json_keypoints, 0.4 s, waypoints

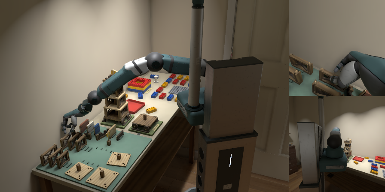R 109 798 83, -36 30 -88, 61 79 2, 6, tips 15 31 124, 16 62 125, 6 43 74. Base. Camera -1278 639 931, 88 -16 -44, -20 -98 -3
{"arm": {"points": [152.8, 761.4, 189.2, 101.3, 787.1, 83.1, 117.2, 808.0, 83.7], "thumb": [15.3, 31.2, 123.9], "index": [15.7, 61.6, 124.9], "middle": [6.4, 43.3, 74.3]}, "base": [0.0, 0.0, 0.000]}

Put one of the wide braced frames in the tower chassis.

{"arm": {"points": [154.3, 762.0, 175.4, 102.2, 787.7, 69.6, 118.2, 808.8, 70.2], "thumb": [15.4, 31.1, 123.9], "index": [15.6, 62.1, 125.0], "middle": [6.3, 43.2, 74.3]}}
